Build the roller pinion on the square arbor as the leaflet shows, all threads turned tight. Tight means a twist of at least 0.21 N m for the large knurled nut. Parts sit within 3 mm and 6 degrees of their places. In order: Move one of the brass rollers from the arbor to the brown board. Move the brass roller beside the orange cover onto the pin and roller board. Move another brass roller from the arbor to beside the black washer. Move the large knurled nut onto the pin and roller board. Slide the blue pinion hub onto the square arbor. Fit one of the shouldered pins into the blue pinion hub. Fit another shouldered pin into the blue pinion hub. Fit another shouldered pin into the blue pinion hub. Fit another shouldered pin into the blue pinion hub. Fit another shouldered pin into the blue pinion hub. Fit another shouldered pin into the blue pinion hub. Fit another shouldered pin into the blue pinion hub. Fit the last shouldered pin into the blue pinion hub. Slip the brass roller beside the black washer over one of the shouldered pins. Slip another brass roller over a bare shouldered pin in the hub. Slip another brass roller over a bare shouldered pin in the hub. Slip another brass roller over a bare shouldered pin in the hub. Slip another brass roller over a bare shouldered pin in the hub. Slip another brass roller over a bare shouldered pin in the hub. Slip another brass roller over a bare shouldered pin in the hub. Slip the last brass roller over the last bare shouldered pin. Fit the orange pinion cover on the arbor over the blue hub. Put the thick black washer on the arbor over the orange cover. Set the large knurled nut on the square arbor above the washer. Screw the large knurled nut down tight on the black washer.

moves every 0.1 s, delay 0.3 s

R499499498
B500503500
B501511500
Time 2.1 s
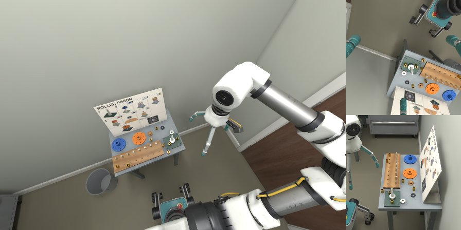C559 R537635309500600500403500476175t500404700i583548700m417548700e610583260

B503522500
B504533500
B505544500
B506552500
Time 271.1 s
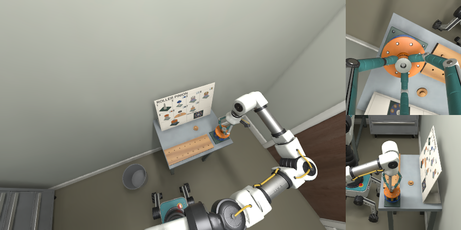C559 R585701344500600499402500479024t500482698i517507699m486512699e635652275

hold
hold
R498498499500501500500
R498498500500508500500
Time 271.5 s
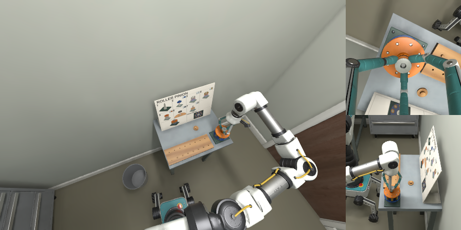C559 R585700344500600499404500471024t500482698i516509699m484511699e635652275

R497498501500516500500
R497498501501520500500
R498498501501521499500
R498498500501520499500i458492482m531472482
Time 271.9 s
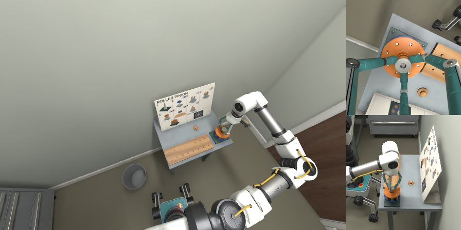C559 R585700344500600499403500477024t500482698i516508699m485511699e635652275

R498498500500519500500
R498498500500514500500
Rt500526491i457494482m530470482
hold
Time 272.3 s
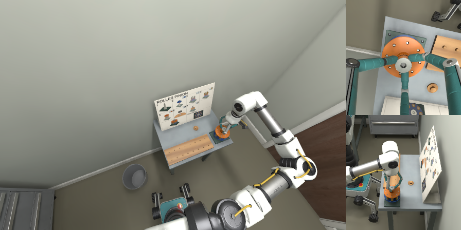C559 R585700344500600499400500499024t500482698i517507699m486512699e635652276

Rt501525491i456496482m529468482
R499499499500500500500
hold
Rt501525491i455497481m528468482
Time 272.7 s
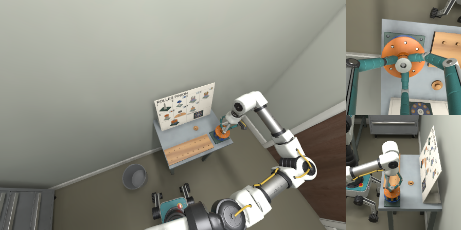C559 R585700344500600499400500505024t500482698i517506699m486512699e635652276

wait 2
R499498499t500513496i478494493m516485493
R499497499t500501500i500499500m501500500
Rt500499500i501501500m499500500
R499495499t500499500i501502500m498500500
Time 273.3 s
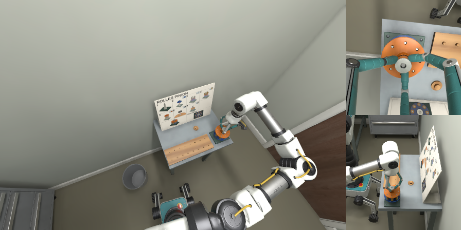C559 R585700344500600499400500504024t500482698i517507699m486512699e635652276

R500487498t500498500i500502500m498500500
R502476497t500498500i501502500m498500500
R511462494t500491500i507506500m492503500
R520454490t500486501i512509500m487505500
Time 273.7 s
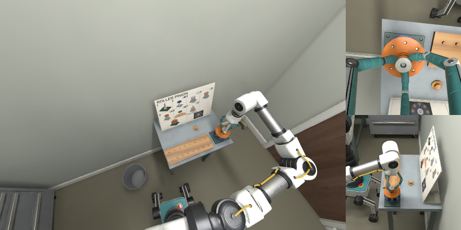C559 R585699344500600499400500505030t500480699i520508699m483514699e635652276

R523458489t500482501i514510500m484506500e505490492
R520468490t500489500e505488489
R515478492m494502500
R509487494t500499500
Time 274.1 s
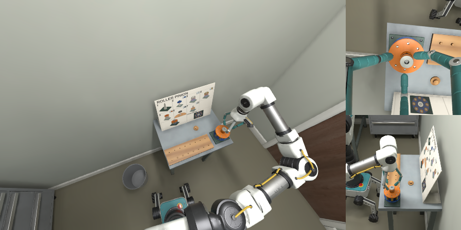C559 R590687342500600499400500505058t500464700i531517700m470519699e636650275

R504493496i501501500
hold
hold
hold
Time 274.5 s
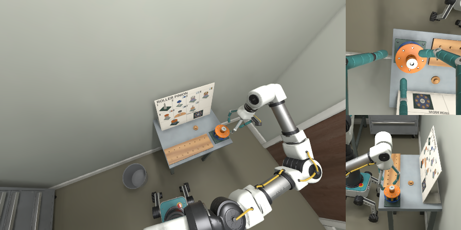C559 R594683341500600499400500505069t500459699i536520699m465521699e636648274

hold
hold
hold
hold
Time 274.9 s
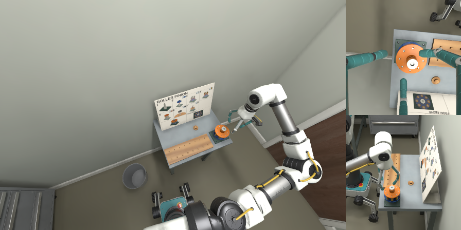C559 R594683341500600499400500505070t500459699i536520699m465521699e636648274

hold
hold
hold
hold
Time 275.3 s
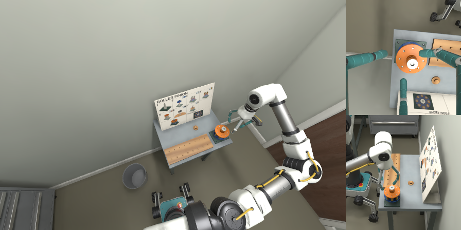C559 R594683341500600499400500505070t500459699i536520699m465521699e636648274

done
